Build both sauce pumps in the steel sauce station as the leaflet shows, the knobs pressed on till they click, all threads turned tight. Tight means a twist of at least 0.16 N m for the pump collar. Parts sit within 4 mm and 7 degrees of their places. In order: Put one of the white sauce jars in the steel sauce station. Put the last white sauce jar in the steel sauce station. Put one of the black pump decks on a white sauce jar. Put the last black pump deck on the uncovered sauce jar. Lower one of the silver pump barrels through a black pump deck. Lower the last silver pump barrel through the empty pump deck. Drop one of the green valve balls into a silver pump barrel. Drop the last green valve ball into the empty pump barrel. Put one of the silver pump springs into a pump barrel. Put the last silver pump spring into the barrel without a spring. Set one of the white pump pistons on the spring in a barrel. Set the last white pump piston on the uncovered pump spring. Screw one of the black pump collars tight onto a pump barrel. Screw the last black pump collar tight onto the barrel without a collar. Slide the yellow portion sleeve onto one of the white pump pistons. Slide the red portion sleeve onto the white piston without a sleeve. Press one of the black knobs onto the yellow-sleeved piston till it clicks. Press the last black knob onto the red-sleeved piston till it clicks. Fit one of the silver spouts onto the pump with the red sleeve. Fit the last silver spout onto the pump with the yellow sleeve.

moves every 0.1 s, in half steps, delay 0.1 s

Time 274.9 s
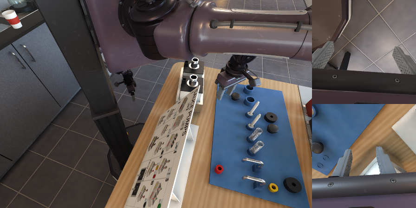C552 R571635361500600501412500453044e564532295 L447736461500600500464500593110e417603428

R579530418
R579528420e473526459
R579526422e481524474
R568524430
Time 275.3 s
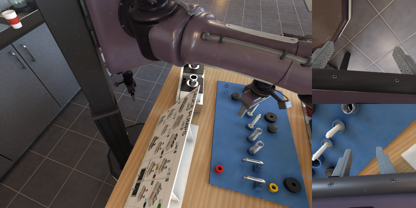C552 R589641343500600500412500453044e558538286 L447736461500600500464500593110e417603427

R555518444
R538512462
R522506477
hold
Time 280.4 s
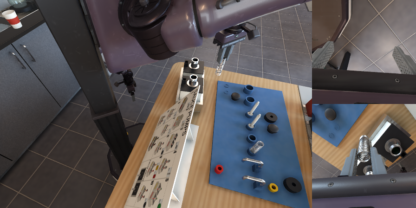C552 R563608394500600500412500453024e568514325 L447736461500600500464500593110e417603428

R438498599e495504606
R447498585e490506592
R456498570e487504575
R470498545
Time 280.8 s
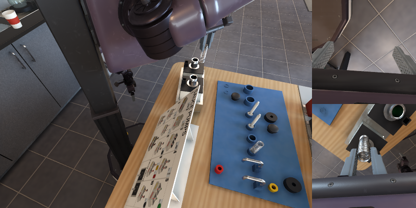C552 R549608416500600500412500453024e567514348 L447736461500600500464500593110e417603428

R482500525
R491500509
R497498501
hold
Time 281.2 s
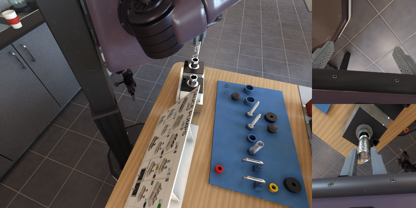C552 R545608423500600500412500453024e565515356 L447736461500600500464500593110e417603428

hold
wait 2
R500500496
R501500494
hold
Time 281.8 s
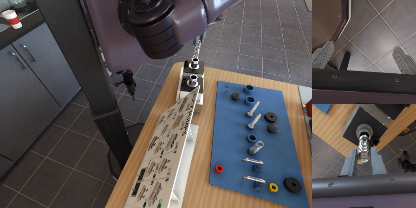C552 R545608423500600500412500453024e565515356 L447736461500600500464500593110e417603428

hold
hold
R498510495
R496520494
R498524495
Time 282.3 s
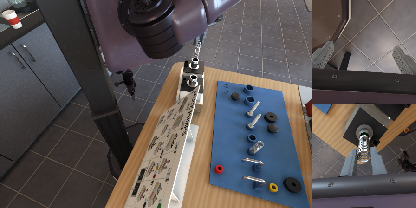C552 R545610422500600500412500453024e566516356 L447736461500600500464500593110e417603428

R499522497
R499526497
R497532496
R499538497
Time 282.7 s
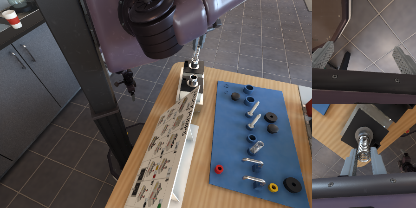C552 R545615422500600500412500453024e566518357 L447736461500600500464500593110e417603428

R499546497
R499544497
R499538497e499516511
R499526497
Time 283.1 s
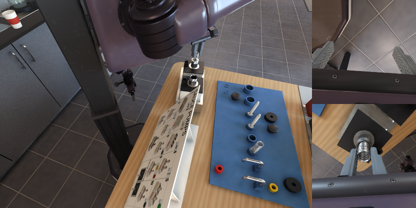C552 R545625422500600500412500453024e567525360 L447736461500600500464500593110e417603428

R497518496
hold
R499502497
hold
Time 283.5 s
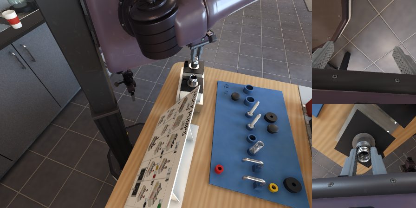C552 R545629422500600500412500453023e567526360 L447736461500600500464500593110e417603427

hold
R499498497500500500520
hold
hold
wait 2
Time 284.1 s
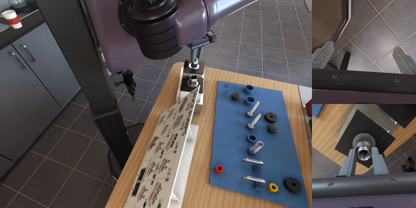C552 R545629422500600500412500453042e567526360 L447736461500600500464500593110e417603427

hold
R499498497
R499488497
R500480496
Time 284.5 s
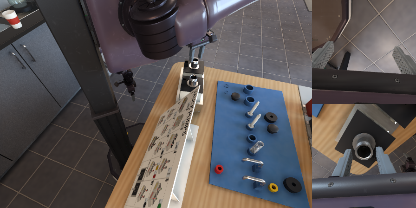C552 R545629422500600500412500453043e567525360 L447736461500600500464500593110e417603427

R503480488
R507486477
R517494455
R529502434
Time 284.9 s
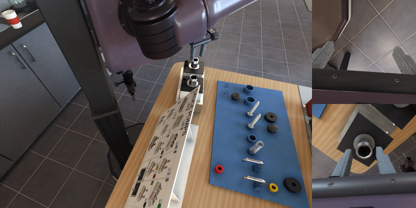C552 R546625419500600500412500453043e569523354 L447736461500600500464500593110e417603427

R539510412e516492419
R546516398
R548518392
R547520390
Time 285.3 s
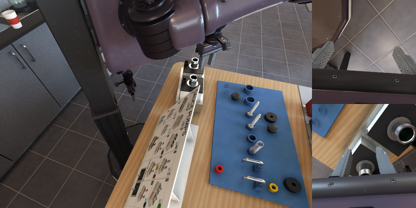C552 R556628400500600500412500453043e572523334 L447736461500600500464500593110e417603427

R547520390e491502396
R549522391e484506397
R548522392e478534388
R547522390e468550385
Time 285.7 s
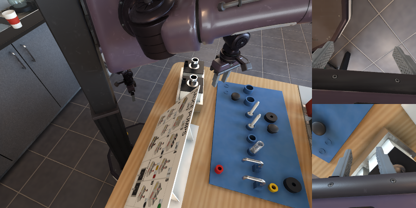C552 R566632379500600500412500453043e570524316 L447736461500600500464500593110e417603428

R548520388e457550389
R549520391e452540405
R548522392e448530418
R548522394e448530431
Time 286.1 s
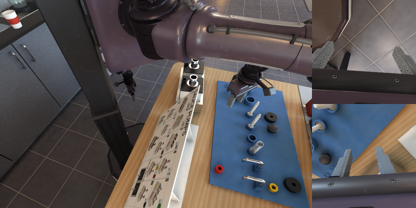C552 R579638352499600501412500453043e559536287 L447736461500600500464500593110e417603428

R548520394e450522441
R547518396
R541518409
R533514425
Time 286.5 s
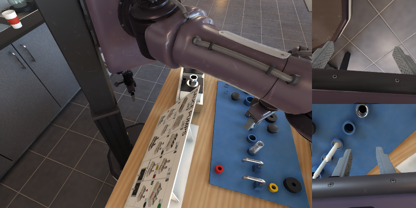C552 R589642331499600501412500453043e551539278 L447736461500600500464500593110e417603428

R522508448
R512504470
R505500489
hold
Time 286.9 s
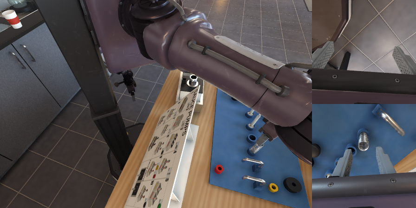C552 R595645319499600500412500453043e547540275 L447736461500600500464500593110e417603428

hold
R497498501
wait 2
R496498503
R496498505
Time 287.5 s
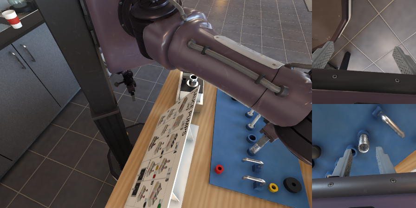C552 R595645319500600500412500453043e547540275 L447736461500600500464500593110e417603428

hold
hold
hold
R498510504
R498524504
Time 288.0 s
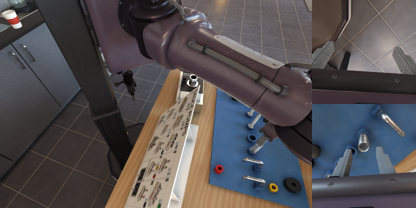C552 R595645319500600500412500453043e548540275 L447736461500600500464500593110e417603428

R497534501
R497536501
R497530501
R497520501
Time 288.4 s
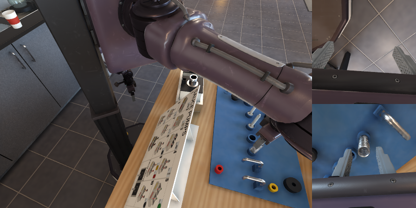C552 R595653319499600500412500453043e550542277 L447736461500600500464500593110e417603428

hold
R497500501
hold
hold
R497498501500500500476
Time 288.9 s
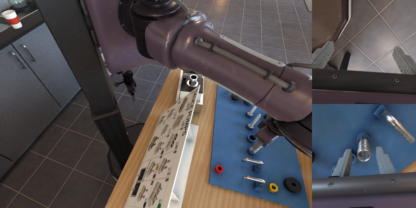C552 R595655320500600500412500453043e551543278 L447736461500600500464500593110e417603428

hold
hold
hold
hold
hold
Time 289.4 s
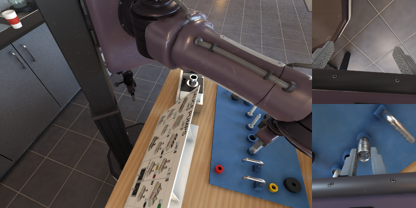C552 R594655320500600500412500453023e551543278 L447736461500600500464500593110e417603428

R497494501
R497488501
R499474502
R497458501
R493444506498500499500
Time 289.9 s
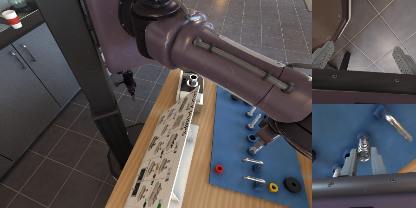C552 R595651320500600500412500453023e549542276 L447736461500600500464500593110e417603428

R485432517
R473424534
R459422554
R445422574
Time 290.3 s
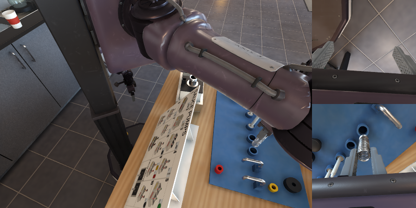C552 R592638323500600500412500453023e546540274 L447736461500600500464500593110e417603428

R432422588
R425424598e531464528
R424426601502500501500e540442546
R425434599e544420562
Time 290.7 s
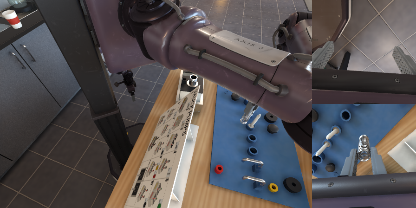C552 R576619344501600500412501453023e551531279 L447736461500600500464500593110e417603427

R423446598e545420574
R423462598e544428589
R423478598e545442603
R423490598
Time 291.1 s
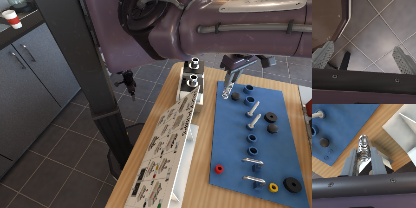C552 R560609365501600500412501453023e561515298 L447736461500600500464500593110e417603428

R423498598501500503500
R428500592
R437500578e517486605
R452500559
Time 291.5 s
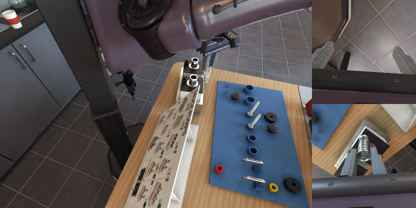C552 R544608385500600499412500453023e567511323 L447736461500600500464500593110e417603428

R470500537
R483500518
hold
hold
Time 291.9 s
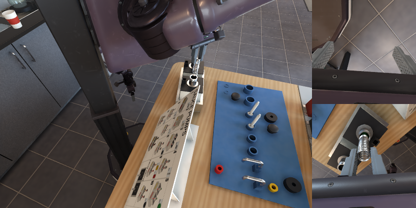C552 R538608392500600500412500453023e568511331 L447736461500600500464500593110e417603427

hold
hold
hold
hold
R500498496
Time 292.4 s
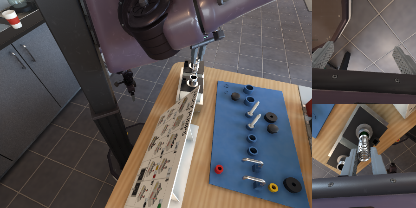C552 R538608392500600500412500453023e568511330 L447736461500600500464500593110e417603427

hold
R499500497
hold
hold
R499510497
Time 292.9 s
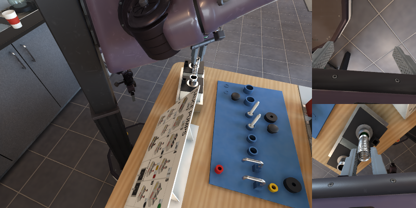C552 R538608392500600500412500453023e568511330 L447736461500600500464500593110e417603427

R497520496
R497522496
R499520497
R498526499
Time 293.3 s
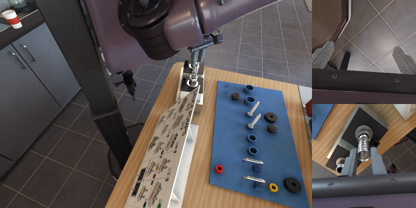C552 R538612391500600500412500453023e569514331 L447736461500600500464500593110e417603427

R498532499
R499540497
R499546497
R498544499e507522519
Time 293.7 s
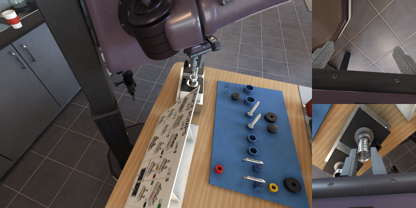C552 R538621391500600500412500453023e571519334 L447736461500600500464500593110e417603427

R498536499
R498526499
R497518496
R499508497
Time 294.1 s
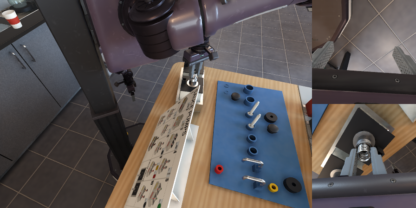C552 R538628392500600500412500453023e572523337 L447736461500600500464500593110e417603428

hold
hold
R498498499500500500521
hold
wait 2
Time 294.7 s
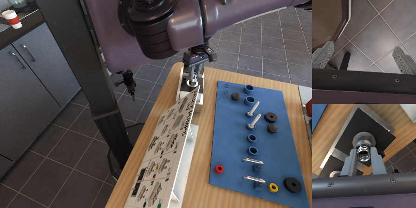C552 R538629392500600500412500453023e572523337 L447736461500600500464500593110e417603428

hold
R499500497
R499498497
R499490497
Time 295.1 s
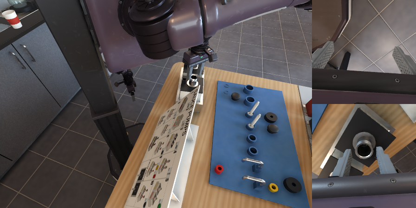C552 R538629391500600500412500453044e572523337 L447736461500600500464500593110e417603428

R499480497
R507480494
R520486490
R542498482
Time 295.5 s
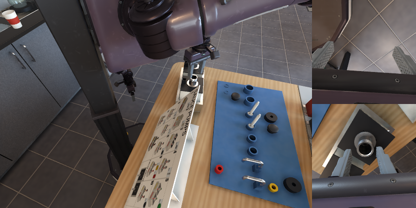C552 R541625391500600500412500453044e571521334 L447736461500600500464500593110e417603428

R563506474
R585514465e495498440
R601518459
R608520458
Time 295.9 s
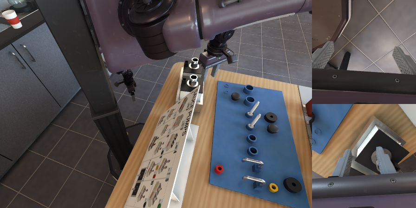C552 R559628384500600500412500453044e571521322 L447736461500600500464500593110e417603428

R609524456
R609526456e498526462
R609524456e499530469
R606524457e500530480
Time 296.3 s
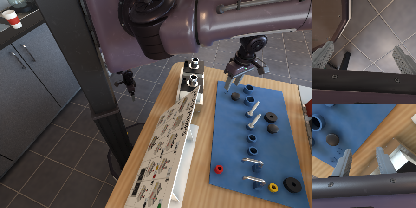C552 R580633376499600500412499453044e570525314 L447736461500600500464500593110e417603428

R604524458e503534493
R592520464
R574516469
R551510480
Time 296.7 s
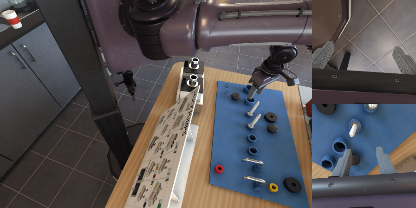C552 R604639367499600500412499453044e571532312 L447736461500600500464500593110e417603427

R529506489
R511500496
R501498498
hold
